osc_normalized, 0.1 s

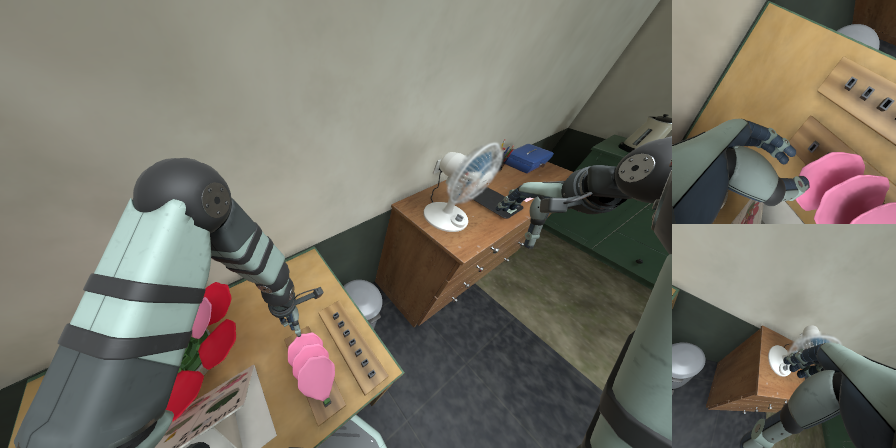R 454 -332 521, 0 0 -100, 100 0 0, 81, tips 13 -10 103, 18 89 104, 3 90 105, -11 90 102. L 367 122 177, -48 -28 -83, -70 -45 56, 25, tips 13 -21 105, 20 -57 106, 6 -58 106, -9 -34 55. Base. Camera 136 3 826, 71 2 -71, 3 -100 0

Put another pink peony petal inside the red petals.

[0.000, 0.000, 0.000, 0.000, 0.000, 0.000, -1.00, 0.000, 0.000, 0.000, 0.000, 0.000, 0.000, 0.000, 0.000, 0.000, 0.000, 0.000, 0.000, -0.033, -0.019, -0.048, 0.000, 0.000, 0.000, 0.62, 0.001, -0.011, 0.000, 0.000, 0.028, 0.000, 0.000, 0.019, 0.000, 0.000, 0.000, 0.000, 0.000, 0.000, 0.000]
